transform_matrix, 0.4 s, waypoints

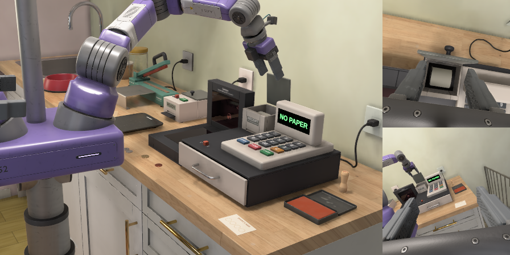R 430 -107 380, -1 100 -7, 98 0 -18, 94. L 76 689 277, -6 52 -85, 99 11 0, 63. Camera 1289 -206 606, -84 43 -33, 45 89 2
right matrix: 0.181 0.984 -0.008 0.430 0.070 -0.005 0.998 -0.107 0.981 -0.181 -0.069 0.380; gripper: 0.094
left matrix: -0.092 0.994 -0.057 0.076 0.850 0.108 0.516 0.689 0.519 -0.001 -0.855 0.277; gripper: 0.063

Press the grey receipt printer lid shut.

right matrix: 0.181 0.983 -0.008 0.430 0.070 -0.005 0.998 -0.106 0.981 -0.181 -0.070 0.379
left matrix: -0.088 0.994 -0.064 0.071 0.816 0.109 0.568 0.735 0.572 -0.002 -0.821 0.290
